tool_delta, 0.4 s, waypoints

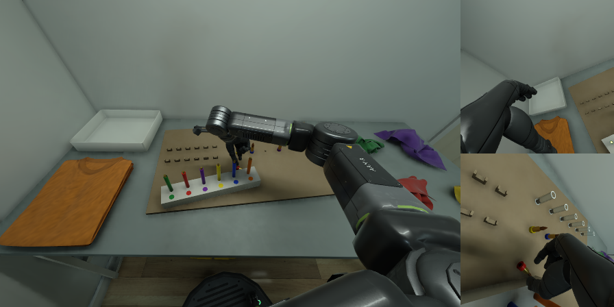R 40 502 441, 23 91 -35, 35 25 90, 15, tips 15 26 124, 15 67 125, 6 44 74, -10 40 66, -21 39 60. L -295 0 357, 0 100 0, 29 0 -96, 96, tips 15 12 123, 21 -106 124, 4 -106 125, -13 -107 122, -28 -104 102. Base. Head -17 44. Camera 1372, 1 73 69, 100 -1 0

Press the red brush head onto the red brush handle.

R511507533501500502501t500500500i500501501m500500500r500500500l501500500 B500500500
